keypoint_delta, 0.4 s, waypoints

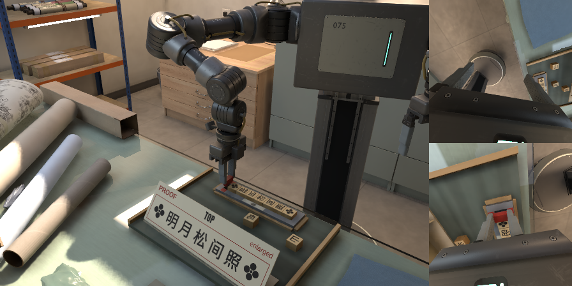R 38 617 935, 0 100 0, 64 1 77, 28. L 485 423 769, 0 100 0, -96 0 -28, 110. Camera 678, 0 48 88, 100 0 0

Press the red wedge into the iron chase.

R500502500506501506495501493 L500500500
